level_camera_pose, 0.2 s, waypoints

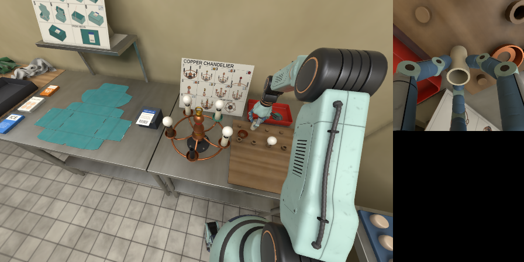R 337 632 516, 1 100 -1, -99 0 -16, 24, tips 0 -19 146, 17 10 146, -18 10 146. Base. Head -4 54. Camera 1547, 0 81 59, 100 0 0
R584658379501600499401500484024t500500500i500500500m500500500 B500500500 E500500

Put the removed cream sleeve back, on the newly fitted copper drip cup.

R584653379501600499401500484009t500510496i487491493m513492494
